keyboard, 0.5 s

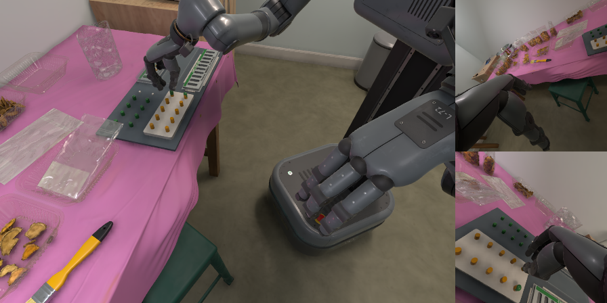R -159 407 551, -1 100 1, -97 -1 25, 13, tips 16 32 124, 25 62 125, 6 62 125, -13 40 66. L 154 270 162, 0 100 0, 93 0 37, 96, tips 17 13 122, 29 -106 123, 6 -107 125, -18 -107 121. Camera 1206, 0 78 62, 100 -1 0

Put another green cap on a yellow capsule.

R> a53 f16 s14
